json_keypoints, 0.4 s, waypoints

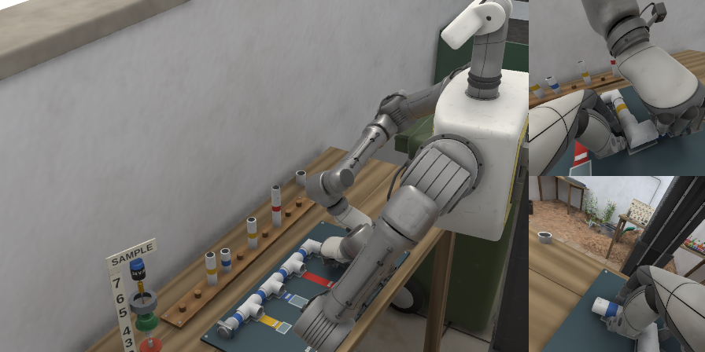R 347 -175 33, -2 -20 -98, -99 14 0, 12, tips 15 30 134, 17 67 135, 7 49 68, -11 47 60. L 376 -77 31, -5 -40 -91, -99 13 0, 3, tips 16 -36 134, 17 -64 135, 7 -47 80, -11 -43 72. Base. Camera -135 1336 1245, 40 -75 -52, -89 -45 -4
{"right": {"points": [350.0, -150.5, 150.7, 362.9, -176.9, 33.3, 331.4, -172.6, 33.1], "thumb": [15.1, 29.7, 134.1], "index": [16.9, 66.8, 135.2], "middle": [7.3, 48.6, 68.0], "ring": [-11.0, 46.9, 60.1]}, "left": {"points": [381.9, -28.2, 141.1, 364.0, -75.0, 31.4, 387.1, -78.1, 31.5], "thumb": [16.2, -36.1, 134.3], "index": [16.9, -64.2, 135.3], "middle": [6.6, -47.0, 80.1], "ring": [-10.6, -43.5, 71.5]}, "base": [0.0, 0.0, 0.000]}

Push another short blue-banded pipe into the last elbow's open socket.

{"right": {"points": [352.1, -143.2, 146.8, 358.0, -169.0, 29.3, 338.3, -165.6, 29.3], "thumb": [15.8, 43.9, 130.2], "index": [18.6, 54.2, 131.1], "middle": [7.2, 48.7, 68.0], "ring": [-10.8, 46.3, 60.2]}, "left": {"points": [382.8, -29.4, 141.4, 365.1, -76.3, 31.7, 387.8, -79.4, 31.8], "thumb": [15.6, -36.2, 134.3], "index": [16.5, -64.8, 135.4], "middle": [6.2, -46.9, 79.6], "ring": [-10.6, -43.5, 71.6]}}
